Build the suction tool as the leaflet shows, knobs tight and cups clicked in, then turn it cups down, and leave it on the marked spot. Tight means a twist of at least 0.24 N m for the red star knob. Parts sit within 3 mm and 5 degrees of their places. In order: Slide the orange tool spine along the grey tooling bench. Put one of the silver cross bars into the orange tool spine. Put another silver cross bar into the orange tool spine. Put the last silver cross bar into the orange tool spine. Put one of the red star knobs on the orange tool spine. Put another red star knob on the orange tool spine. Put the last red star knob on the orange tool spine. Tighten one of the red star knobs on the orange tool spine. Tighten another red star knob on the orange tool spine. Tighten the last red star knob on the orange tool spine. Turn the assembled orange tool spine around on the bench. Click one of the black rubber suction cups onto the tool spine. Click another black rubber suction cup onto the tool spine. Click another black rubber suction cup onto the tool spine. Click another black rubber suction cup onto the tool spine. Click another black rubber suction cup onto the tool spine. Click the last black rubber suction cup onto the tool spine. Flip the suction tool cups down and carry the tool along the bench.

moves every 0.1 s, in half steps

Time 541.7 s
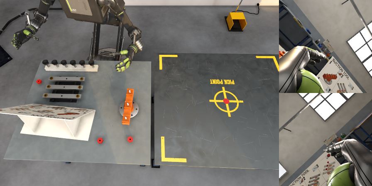C563 R329678425567492426428468439096t515488623i521606624m504606625r487607622l472604602e292723539 L459684392409488459458518589096t515512623i521394624m504394625r487393622l472396602e485737496

hold
R500494500 L500494500
R500484500e500484500 L500484500e500484500
R500468500e501468501 L500468500e499468501
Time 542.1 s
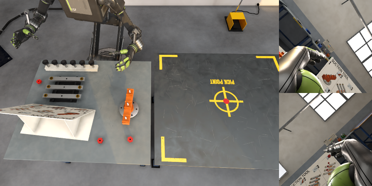C563 R329676425567492426428468439096t515488623i521606624m504606625r487607622l472604602e292722539 L459682392409488459458518589096t515512623i521394624m504394625r487393622l472396602e485735496

R499454499e499456499 L499454499e501456499
R499446499e494452494 L499446499e506454494
R500452500e496456496 L499450499e503456497
R500458500e499458499 L500456500e501460499
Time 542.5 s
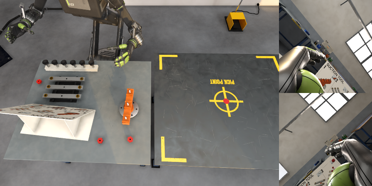C563 R329665425567492426428468438096t515488623i521606624m504606625r487607622l472604602e291712538 L459671392409488459458518589096t515512623i521394624m504394625r487393622l472396602e486726496

R500460500e500460500 L500460500e500460500
R500458500e500460500 L500460500e500460500
R499460499e503462500 L500460500e499460501
R499462499e503462500 L500462500e499460501
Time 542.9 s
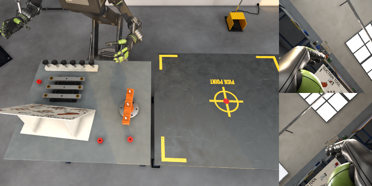C563 R329656425567492426428468439096t515488623i521606624m504606625r487607622l472604602e291703538 L459662392409488459458518589096t515512623i521394624m504394625r487393622l472396602e486717496

R500464500e503462503 L500462500e497460503
R500472500e510466507 L500470500e493462504
R500484500e509480506 Le493478504
hold
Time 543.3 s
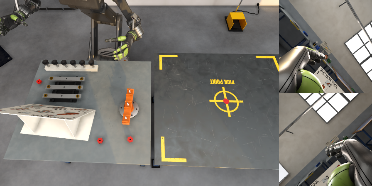C563 R329652425567492426428468439096t515488623i521606624m504606625r487607622l472604602e293696539 L459658392409488459458517589096t515512623i521394624m504394625r487393622l472396602e484709497

hold
hold
hold
L500496500
B501504502
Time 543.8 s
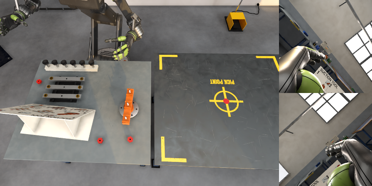C563 R329652425567492426428468439096t515488623i521606624m504606625r487607622l472604602e292697539 L459658392409488459458518589096t515512623i521394624m504394625r487393622l472396602e484710496

B504514506
B507526510
B509537515
B512546519
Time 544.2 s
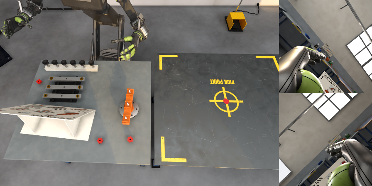C563 R340652418569492428430469436096t515488623i521606624m504606625r487607622l472604602e301697531 L471657389411488457455518588096t515512623i521394624m504394625r487393622l472396602e495710494

R506498497 B514552522
B514557523
B514559525
B515560525
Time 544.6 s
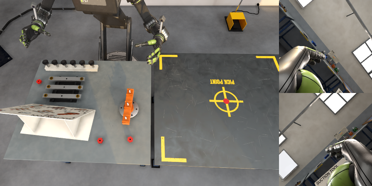C563 R371652403574492433434468432096t515488623i521606624m504606625r487607622l472604602e323696513 L503658383414488451449518584096t515512623i521394624m504394625r487393622l472396602e519710490

B514557524
B513553521
B512546519
B510537515
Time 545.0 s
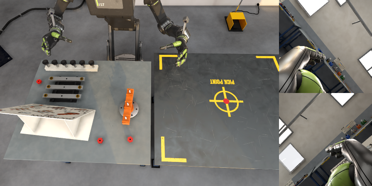C563 R401652390578492438439468427096t515488623i521606624m504606625r487607622l472604602e346697497 L535658379417487445444517581096t515512623i521394624m504394625r487393622l472396602e542710487

B507526511
B504515506
hold
hold
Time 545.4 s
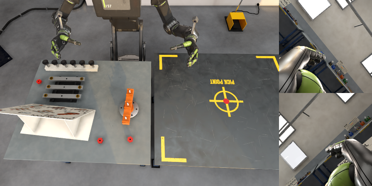C563 R411652386579492440441468426096t515488623i521606624m504606625r487607622l472604602e353696492 L545658379419488443442518579096t515512623i521394624m504394625r487393622l472396602e550710486

hold
hold
hold
hold
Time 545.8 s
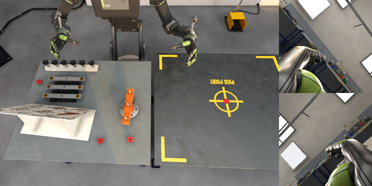C563 R410652387579492440440468426096t515488623i521606624m504606625r487607622l472604602e353696492 L544658379419488443442517579096t515512623i521394624m504394625r487393622l472396602e550710486

hold
hold
hold
hold
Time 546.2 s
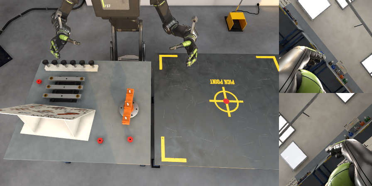C563 R410652387579492440441468426096t515488623i521606624m504606625r487607622l472604602e353696492 L544658379419488443442518579096t515512623i521394624m504394625r487393622l472396602e550710486

Ri501500500m501500500r500484501l500495502
Ri502500500r500456492l502471507
Ri502500500m502500500r502438465l506442491
Rr503453448l507442463
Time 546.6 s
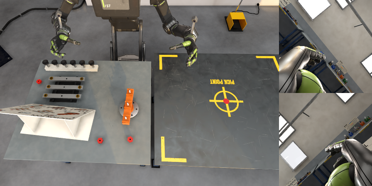C563 R410652387579492440441468426096t515488623i523605624m505606625r488561612l474572608e353696492 L544658379419488443442518579096t515512623i521394624m504394625r487393622l472396602e550710486

Rr502479458l505467455
Rl501493467
Rl500500489
Rt500502501i501498501m500498500r500500496l500501495
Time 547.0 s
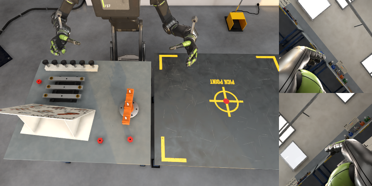C563 R410652387579492440440468426096t515488623i523606624m506606625r490540570l478539562e353696492 L544658379419488443442518579096t515512623i521394624m504394625r487393622l472396602e550710486

R511504491501496513500t500504501i500496501
R525508483504492527500t500502501i500496501m500498500
R530510476506492534500t500506501m500498500r500500499
R531514474506492537500t500513503i500495502m500494501r500500497l501500498
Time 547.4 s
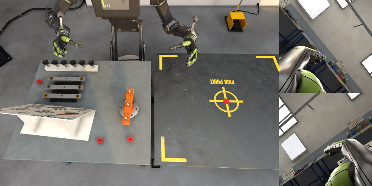C563 R415654384582506443450461423096t515491624i523601625m506604625r490540567l478539560e345689485 L544658379419488443442518579096t515512623i521394624m504394625r487393622l472396602e550710486

R532514476506490537500t500504500i500497500m500495500r500500499l501500500
R531512477506490537500t500506502i500496501r500501499l501500500
R531512477506490537500t500495499i500502499r500500501
R531512477506490537500t500499499i500498499m500495500
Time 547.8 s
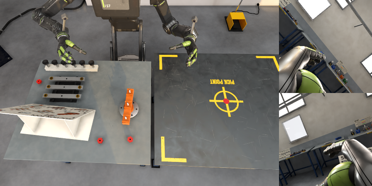C563 R423658378581531451468453418085t515499626i523598626m506599625r490540566l479540559e338674472 L544658379419488443442518579096t515512623i521394624m504394625r487393622l472396602e550710486

R531512477506492537500i500498499
R534512477504490535500t500503499i500497500m500495500
R537516477504488535500i500496500m500496500
R538516479503488537500t500504500i500495500m500496500e511464441
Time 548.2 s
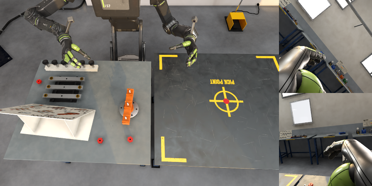C563 R430663373573554458488450414080t515499625i523594626m506593625r490540566l479539559e338665460 L544658379419488443442518579096t515512623i521394624m504394625r487393622l472396602e550710486

R538518481500488537500t500504500e514466443
R538520481499486535500t500502500i501500500
R538522481497484534500t500513500i500494500m500493499r500501498l500500499
R538522481496484533500t500504500i500496500m500497500r500501500l500500501
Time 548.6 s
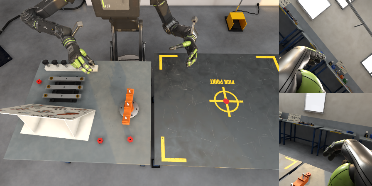C563 R437668369562570464508449414073t515503625i524591626m506590625r490540566l479539559e342659447 L544658379419488443442517579096t515512623i521394624m504394625r487393622l472396602e550710486

R540524483494484534500t500505500m500497500l500499500
R541526484493484533500t500498500i500499500r500500501l500500501
R540528486492482531500
R540528486492482531500t500499500i500499500
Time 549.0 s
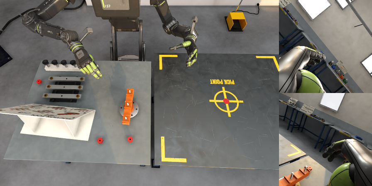C563 R446676365545583468534450420064t515508625i523586625m506586625r490540566l479539560e349656437 L544658379419488443442517579096t515512623i521394624m504394625r487393622l472396602e550710486

R540528486492480531500t500503500i500499500m500498500r500500499l500500499
R538530487490480530500t500501500m500499500r500499500l501500500
R537532489489480528500t500503500i500498500m500498500r500500499e535480464
R537534489489478528500t500499500i500499500m500501500r500500501
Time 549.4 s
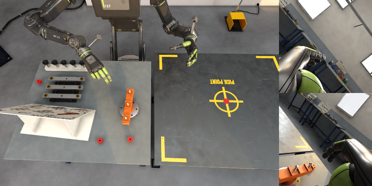C563 R454683362530590467557456431061t515509625i523585625m506585625r490540566l479539559e357652428 L544658379419488443442517579096t515512623i521394624m504394625r487393622l472396602e550710486

R537532489487478527500
R538534490487478527500i500501500
R538534490487478527500
R537534491487478527500
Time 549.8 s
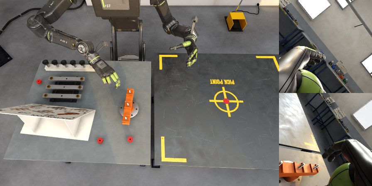C563 R463692359517591463576464446062t515509625i523585625m506586625r490540566l479539560e366649421 L544658379419488443442517579096t515512623i521394624m504394625r487393622l472396602e550709486

R535534490489476526500
R535534490489476526500
R535534490487478527500
R537536491487478527500
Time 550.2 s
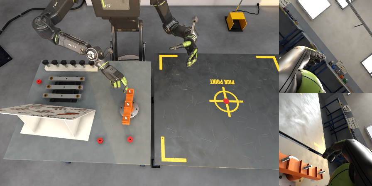C563 R470700356506590456590477464062t515509625i523586625m506586625r490540566l479539560e377646415 L544658379419488443442517579096t515512623i521394624m504394625r487393622l472396602e550709486

R537534491486476526500e559478477
R535534493486476526500e564478478
R534534491487476527500e565488483
R534534491489478526500e568492486
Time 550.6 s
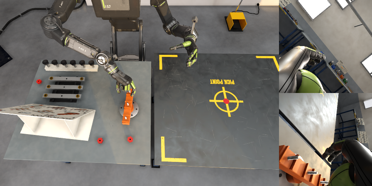C563 R478708353497585448598493483062t515509625i523586625m506586625r490540566l479539560e390642411 L544658379419488443442518579096t515512623i521394624m504394625r487393622l472396602e550710486

R523522494493486516500
R508506500497494506500
hold
hold
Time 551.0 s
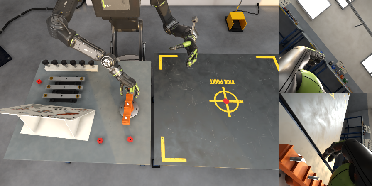C563 R482711352494583445599501490062t515509625i523586625m506586625r490540566l479539560e396641410 L544658379419488443442517579096t515512623i521394624m504394625r487393622l472396602e550710486

hold
R499498501
hold
R497498503
hold
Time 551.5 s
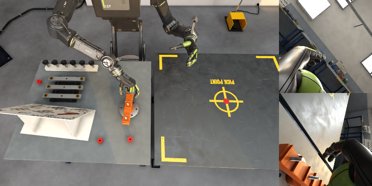C563 R481711352494583445599500490062t515509625i523586625m506586625r490540566l479539560e396641410 L544658379419488443442517579096t515512623i521394624m504394625r487393622l472396602e550710486

hold
hold
R497514497
R494534492500498500500
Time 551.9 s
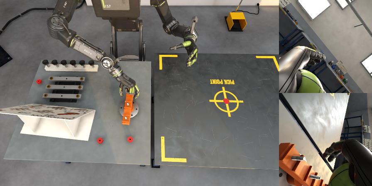C563 R481714352494583445599500490062t515509625i523586625m506586625r490540566l479539560e396642410 L544658379419488443442517579096t515512623i521394624m504394625r487393622l472396602e550710486

R494550486500496500500
R493556482
R494550480499498499500
R496538482
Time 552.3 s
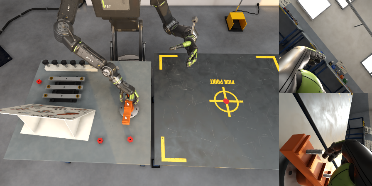C563 R480725347495583444600500492062t515509625i523586625m506586625r490540566l479539560e400649410 L544658379419488443442517579096t515512623i521394624m504394625r487393622l472396602e550710486

R496530482
R496526484e520520503
R497516492500500500500e514516503
Rr500500502e507508501
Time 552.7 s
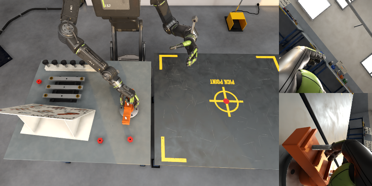C563 R481729345496583444600500492062t515509625i523586625m506586625r490540564l479539560e403652410 L544657379419487443442518579096t515512623i521394624m504394625r487393622l472396602e550710486

R494508497
Rr500500503
hold
Rt500503500i500495500m500495500
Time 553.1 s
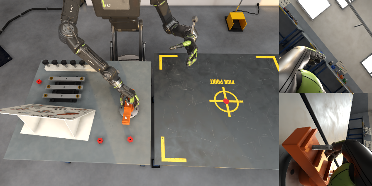C563 R481729344496582443600500492062t515509625i523585625m506586625r490540563l479539560e404652410 L544658379419487443442518579096t515512623i521394624m504394625r487393622l472396602e550710486

hold
Rt500504500m500495500
Rt500503500i500495500m500495500r500501503
Rt500504500i500495500m500495500
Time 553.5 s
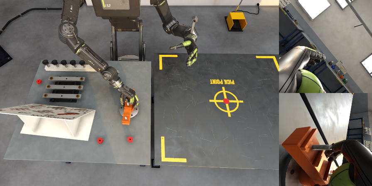C563 R481729344496582443600500492051t515513625i523579626m506579625r491540563l479539560e404652410 L544658379419487443442518579096t515512623i521394624m504394625r487393622l472396602e550710486

Ri500495500m500495500
Rt500504500i500495500m500495500
Rt499504500i500495500m501495500
Rt499504500i500495500m501495500
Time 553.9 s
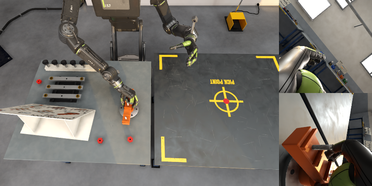C563 R481729344496582443600500492041t515517625i523572626m506572625r491540562l479539560e404652410 L544658379419487443442518579096t515512623i521394624m504394625r487393622l472396602e550710486

Rt500505500i500495500m500495500
Rt500500499i500495500m500495500
Rt500502500i500499500m500499500
Rt501515497i499493498m500494498r499500502l500500499
R492506500t502530492i499487496m499488495r499500500l500500497
Rt504539487i498482495m499483493r499501498
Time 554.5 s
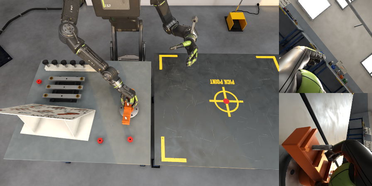C563 R481729344496582443600500492035t515519624i523569625m506569625r490541562l479539558e404652410 L544658379419487443442518579096t515512623i521394624m504394625r487393622l472396602e550710486

Ri498483495r500501498
Rt504538487i498482495m499483494r500501498l501501498
Ri498482494m499483493r500501497l501501498
Rl500500498
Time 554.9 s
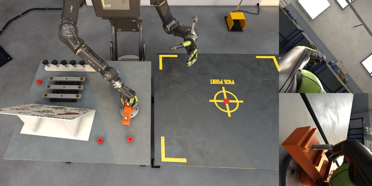C563 R481729344496583444600500492034t515520624i523569625m506569625r490542559l479540555e404652410 L544658379419488443442518579096t515512623i521394624m504394625r487393622l472396602e550710486

R493502501r500501497l500500498
R493498501e493508501
R493496501t504537487i498481494l500501498e493512501
R492494503e490508501
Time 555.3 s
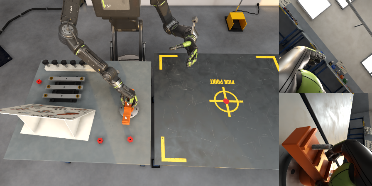C563 R481729344496583444600500492034t515520624i523569625m506569625r490543557l478540553e403653411 L544658378419488443442517579096t515512623i521394624m504394625r487393622l472396602e550710486

R486494514e477504503
R478496528r500500499l500501498
R471496547500498500500
R466496557
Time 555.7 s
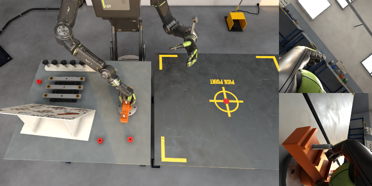C563 R477729349496583444600500493034t515520624i523569625m506569625r490543556l478542551e395655412 L544658378419488443442517579096t515512623i521394624m504394625r487393622l472396602e550710486

R465496561500498500500
R466496560500496500500
R466496560t503533489i498482495m500483494
R468496555501498501500t503537487i498481494m500482493
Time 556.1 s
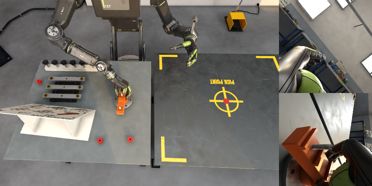C563 R470729361498583444600500495034t515520624i523569625m506569625r490543556l478542551e382658416 L544658379419488443442517579096t515512623i521394624m504394625r487393622l472396602e550710486

R473498547t503534489i498482495m500483494
R480498534t503535488i498481494m499482493
R490498518t503537487i498480494
hold
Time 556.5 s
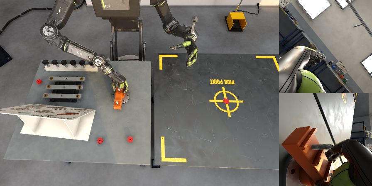C563 R466729368498583444600500495034t515520624i523569625m506569625r490543556l478542551e375660419 L544658379419488443442517579096t515512623i521394624m504394625r487393622l472396602e550710486

hold
Rt502519496i499490498m500490497
Rt500501500i500501500m500500501
Rt500498500i500502500m500502500
R497498503t500497500i500504500m500504500
Rt500492499i500510499m500510499r500499502l500499501
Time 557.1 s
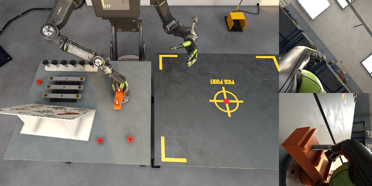C563 R466729369497583445600500496040t515517625i523572626m507572626r490543556l478542551e376660419 L544658379419488443442517579096t515512623i521394624m504394625r487393622l472396602e550710486

Rt500486499i500516499m500516499r500497503l501497503
Rt500490500i500512500m500512500r500498506l500499504
Rt500496500r500499504l501499503
Rl501500506
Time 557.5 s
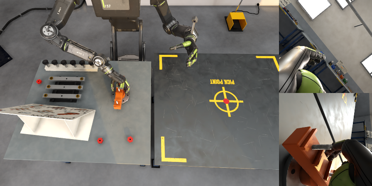C563 R466729368497583445600500496066t515506624i523586625m507586625r490541561l478540554e376660419 L544658379419488443442517579096t515512623i521394624m504394625r487393622l472396602e550710486

Rr500500502
Rr500500503
hold
R499488507r500500503
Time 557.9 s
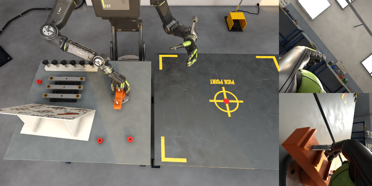C563 R466728369497583444600500496065t514507624i523586625m507586625r490541563l479539559e376660419 L544658379419488443442517579096t515512623i521394624m504394625r487393622l472396602e550710486

R499470516r500500504
R499448527
R496432535r500500501
R482430538503506494500m500501500
